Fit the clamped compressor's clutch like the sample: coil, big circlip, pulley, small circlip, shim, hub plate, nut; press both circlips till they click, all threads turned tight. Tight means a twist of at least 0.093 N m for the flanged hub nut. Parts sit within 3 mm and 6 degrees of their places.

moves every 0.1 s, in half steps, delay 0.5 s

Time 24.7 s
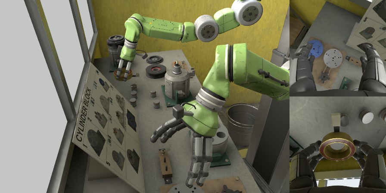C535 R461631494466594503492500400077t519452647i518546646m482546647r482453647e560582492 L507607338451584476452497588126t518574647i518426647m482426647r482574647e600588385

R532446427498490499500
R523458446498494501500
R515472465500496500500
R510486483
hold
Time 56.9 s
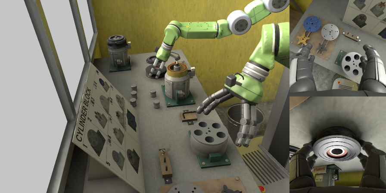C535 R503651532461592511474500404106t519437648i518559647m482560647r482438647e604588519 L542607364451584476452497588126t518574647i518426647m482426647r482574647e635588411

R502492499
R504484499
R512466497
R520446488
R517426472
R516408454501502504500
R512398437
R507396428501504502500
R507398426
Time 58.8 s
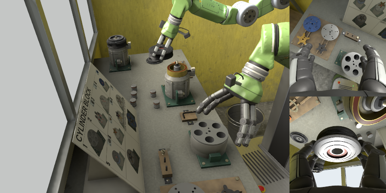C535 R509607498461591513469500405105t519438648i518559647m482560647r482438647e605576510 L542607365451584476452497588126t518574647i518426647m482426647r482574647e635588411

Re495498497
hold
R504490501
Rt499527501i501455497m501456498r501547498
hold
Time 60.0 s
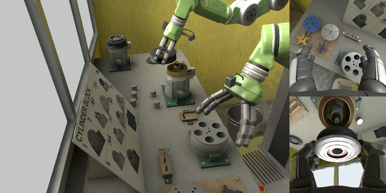C535 R511604480462591513467500406105t519438648i518559647m482560647r482438647e601572503 L542608364451584476452497588126t518574647i518426647m482426647r482574647e635589411

R559500482
R542510486
R521522494499500498500
R508526498
R502522501
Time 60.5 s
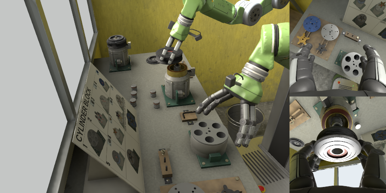C535 R519603477462592513467500406105t519438648i518559647m482560648r482439647e605573504 L542608364451584476452497588126t518574647i518426647m482426647r482574647e635589411

R504512501
R506508500
R506512500
R504516501
R504518499
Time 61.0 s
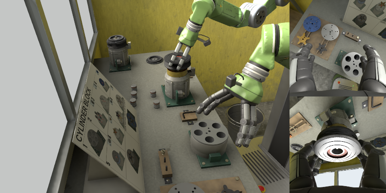C535 R526610475464592513467500406105t519438648i518559647m482560648r482439647e611576505 L542608364451584476452497588126t518574647i518426647m482426647r482574647e635589410

R504516499
R504514499
R504506501
hold
hold
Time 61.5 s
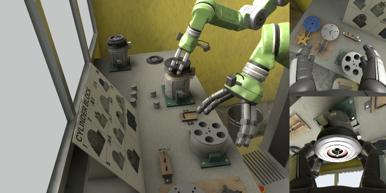C535 R526616475463592513467500406105t519438648i518559647m482560648r482438647e612579506 L542607364451584476452497588126t518574647i518426647m482426647r482574647e635589411

hold
R504502501t500513502i500477501m500477502r500525502
R504500501t500501500i500500501m500500501r500500501
Rt500499500i500501500m500501500r500499500
Rt500498500i500501500m500501500r500499500
Rt500498500i500501500m500501500r500499500
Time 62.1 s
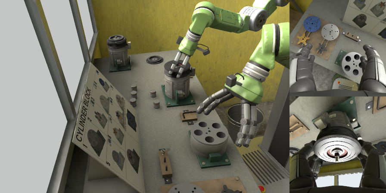C535 R526619475463592513467500406105t519437648i518559648m482560648r482438647e613581506 L542607364451584476452497588126t518574647i518426647m482426647r482574647e635589410

Rt500498500i500502500m500502500r500498500
R502500501t500493499i500509500m500509500r500492500
Ri500509500r500492500
Ri500507499m500506499r500496499
R501500504
Rr500501500
hold
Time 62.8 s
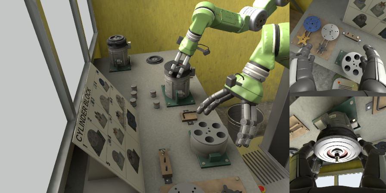C535 R526619475463592513467500406113t519433648i518563647m482564648r482434647e613581506 L542607364451584476452497588126t518574647i518426647m482426647r482574647e635589410

hold
hold
R508482498t500506500i500494500m500495500r500506500
R515466496t500512500i500489500m500489500r500511500
R520448497t500512500i500488500m500489500r500511500
R519440501500502500500t500509500i500489500m500489500r500511500
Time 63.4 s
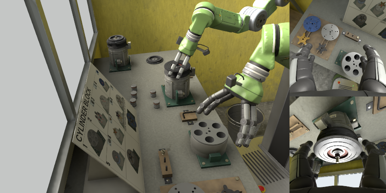C535 R526619475463592513467500406126t519427647i518572647m482572647r482428647e613581506 L542607364451584476452497588126t518574647i518426647m482426647r482574647e635589410

R503432518495512497500t500506500i500489500m500489500r500511500
R484434542488524495500t500504500i500489500m500489500r500511500
R472448572483534492500t500505500i500489500m500489500r500511500e462480506
R471468593481542491500t500507500i500489500m500489500r500511500e462488514
R490506600480548489500t500508500i500488500m500489500r500511500
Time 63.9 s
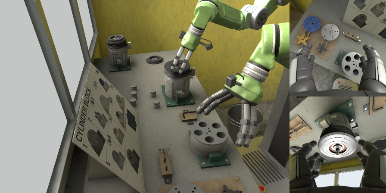C535 R529612475463592513467500406104t519440647i518560647m482561647r482439647e613579506 L542607364451584476452497588126t518574647i518426647m482426647r482574647e635589410

R512544596482550486500t500509500i500488500m500489500r500511500
R528570594484548488500t500509500i500488500m500488500r500512500e521526532
R532574593487546489500t500509500i500488500m500488500r500512500
R533576590489546489500t500509500i500495500m500494500r500505500
R531576591490546486500t500512500i500495500m500494500r500506500
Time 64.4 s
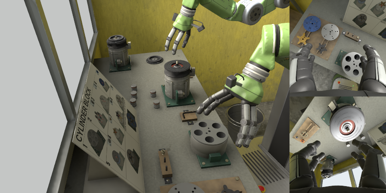C535 R524599490472595509443491419078t519449647i518543647m482544647r482456647e607573508 L542608364451584476452497588126t518574647i518426647m482426647r482574647e635589410

R529578592490544486500t500512500
R529574590491544488500t500511497i500480494m500480494r500520494
R527568584495540489500t500502500i500499500m500498500r500502500
R524558574497536488500t500501501
R519544553498526492500t500499501m500508502r500492502
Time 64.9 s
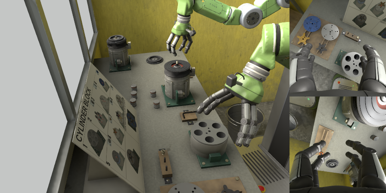C535 R531618514486599505413490452049t519463647i518529647m482530647r482470647e612580515 L542607364451584476452497588126t518574647i518426647m482426647r482574647e635589410

R513528534499518496500t500501500
R509512516
R504502505
hold
hold
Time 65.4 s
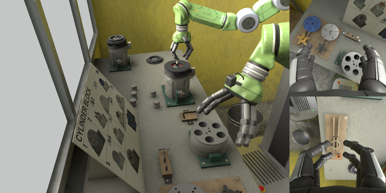C535 R538637537499600500401499488035t519474647i518525647m482524647r482476647e613587521 L542607365451584476452497588126t518574647i518426647m482426647r482574647e635589410

R502498499500500500500
hold
hold
hold
hold
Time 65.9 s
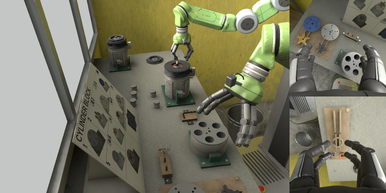C535 R539638539499600500400499492036t519474647i518526647m482526646r482474646e613588521 L542607364451584476452497588126t518574647i518426647m482426647r482574647e635589410

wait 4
R502498499
hold
hold
R502516499
R500532500
R500538500
R500536500
R501534502500500500500
R502526501
R502514499
R502504499
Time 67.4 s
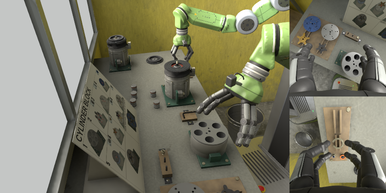C535 R539642538500600500400500492036t519474647i518526647m482526646r482474646e613589521 L542607364451584476452497588126t518574647i518426647m482426647r482574647e635589410

hold
hold
Rt500506500i500494500m500495500r500505500
Rt500511500i500488500m500489500r500511500
Rt500512500i500487500m500488500r500512500
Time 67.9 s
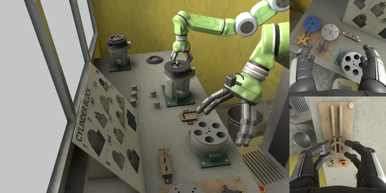C535 R538649539500600500400500492036t519474647i518526647m482526646r482474646e613592521 L542607365451584476452497588126t518574647i518426647m482426647r482574647e635589410

Rt500505500i500495500m500495500r500505500
Rt500505498i500493497m500494498r500506498
Rt500506497i500490496m500490496r500510496
Rt500506498
Rm500491497r500510497
Rt499504499i500493498m500494498r500507498
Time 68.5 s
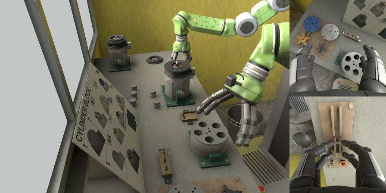C535 R538649539500600500400500492017t519484647i518517647m482517647r482482647e614592521 L542607364451584476452497588126t518574647i518426647m482426647r482574647e635589410

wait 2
R502492499
R502482499
R501462496
R498446486
R493436460e490472494 Le498502501
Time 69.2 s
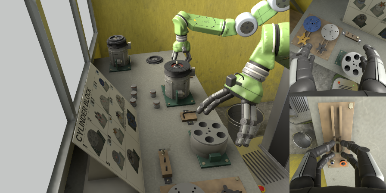C535 R538649539500600500400500492012t519486646i518514646m482516646r482483647e614592521 L542607364451584476452497588126t518574647i518426647m482426647r482574647e635589410

R488432435m500493498r500508498
R486428417m500494498
R482424410m500493498
R480422406t500505498i500492497m500492497r500509497
R480422406i500491497m500491497r500510496
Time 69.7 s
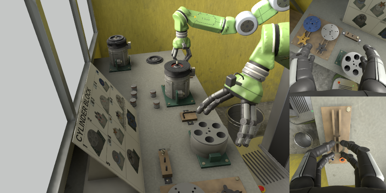C535 R538642537500600500400500492012t519486646i518514646m482516646r482483647e613590521 L542607365451584476452497588126t518574647i518426647m482426647r482574647e635589410

R483422407
R483422407i500492497m500492497r500509497
R482426403t499504499i500493498m500493498r500508498
R481438399i500494498m500494498
R480460398
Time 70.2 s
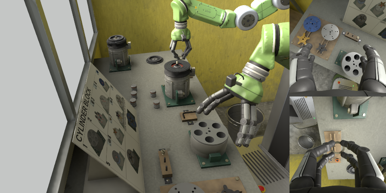C535 R534624516500600501400500492011t519486646i518514646m482516647r482483647e608582517 L542607364451584476452497588126t518574647i518426647m482426647r482574647e634589410

R480484404i500493497m500493497r500508497
R487506429i500493498
R494518462i500492497
R499516488t499505498m500492497r500510496
Rt499503498i500494498m500494498r500507497
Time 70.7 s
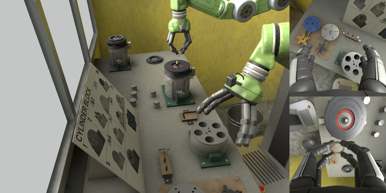C535 R529605491500600501400500492011t519487647i518514647m482515647r482483647e599569509 L542607364451584476452497588126t518574647i518426647m482426647r482574647e635589410

hold
hold
hold
hold
hold
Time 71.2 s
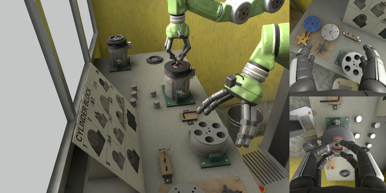C535 R525605475500600501400500492011t519487647i518514647m482515647r482483647e592570502 L542608364451584476452497588126t518574647i518426647m482426647r482574647e635589410

hold
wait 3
R501508502
R501518502
R501524502
R502522499e501512502
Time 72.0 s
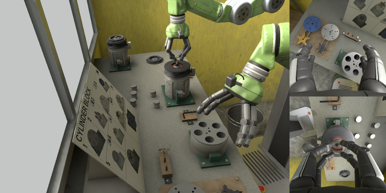C535 R525606475500600500400500492011t519486646i518514647m482515647r482483647e592570502 L542607364451584476452497588126t518574647i518426647m482426647r482574647e635589410

R502522499e501508502
R502518501e502506501
R502512501e500506500
hold
hold
hold
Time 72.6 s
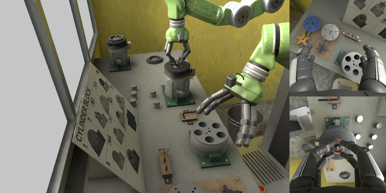C535 R525610475500600500400500492011t519486646i518514647m482515647r482483647e593573502 L542607364451584476452497588126t518574647i518426647m482426647r482574647e635589410

hold
R502496501t500501500i500497499m500497499r500505499
Rt500497500i500502499m500501499r500500499e500488500 Le498502499
R502496501t499494501i500506500m500505500r500497500
R502496501t499493500i500507500r500496499
R501494502m500505500r500496500
Rt500498500m500502500r500498500
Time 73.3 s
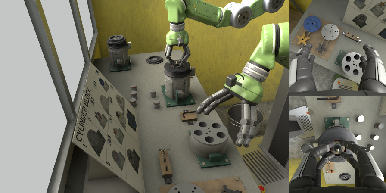C535 R525613475500600500400500492011t519486646i518514647m482515647r482483647e593574502 L542607364451584476452497588126t518574647i518426647m482426647r482574647e635589410

Ri500501500
hold
Ri500499500
hold
hold
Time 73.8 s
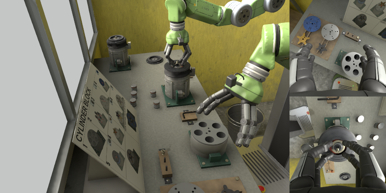C535 R525612475500600500400500492025t518479646i518521646m482520646r482479646e593572502 L542607364451584476452497588126t518574647i518426647m482426647r482574647e634589410

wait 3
R501500502501478504500t500502500i500499500m500498500r500502500
R497500503504454507500t500505499i500494499m500494499r500506499
R495500504505436509500t500516494i500477491m500477491r500523491
R493500504506428509500t500504499i500495499m500495499r500505499
R491500505509424510500t500496502i500506502m500506502r500495502
R493500504511424509500e513494503 Le498502499
R493500506513424509500e515494502 Le498504499
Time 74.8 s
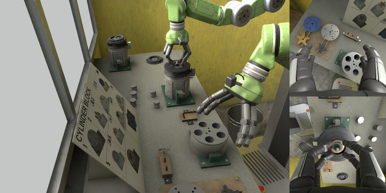C535 R524612475498600501402498482023t518480647i518520646m482520646r482480646e594572502 L542607364451584476452497588126t518574647i518426647m482426647r482574647e634589410

R493500506513426509500t500498501r500497501e513496503 Le498504499
R493502504510438508500t500499500
R495504504510456506500
R498508501505476503500
R501512502
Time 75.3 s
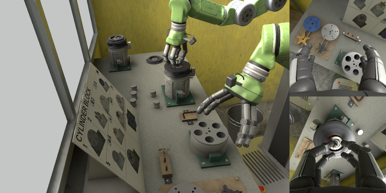C535 R522612476488599504434495425018t518482647i518517646m482517646r482484646e597572503 L542607364451584476452497588126t518574647i518426647m482426647r482574647e634590410

R504512501t500501500
R507514502
Ri500500501
R509516502
hold
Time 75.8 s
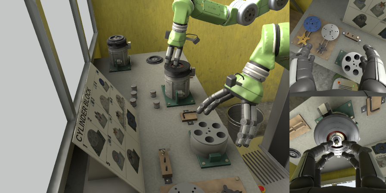C535 R520613477482598505471500404021t518481647i518518646m482518646r482482647e599572503 L542607364451584476452497588126t518574647i518426647m482426647r482574647e634590410

hold
hold
Ri500500501
Rt501500501
hold
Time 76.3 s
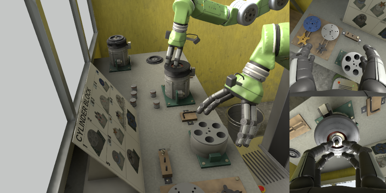C535 R520613477481598505471499404021t518482646i518519646m482518646r482482647e600572503 L542607364451584476452497588126t518574647i518426647m482426647r482574647e634590410

hold
R506508500i500500501
R506500500t501499500
R506494500
R504492501t501499500
R501496502
R501504502t499500500
R501512502i500500499
R502514501
R503516503
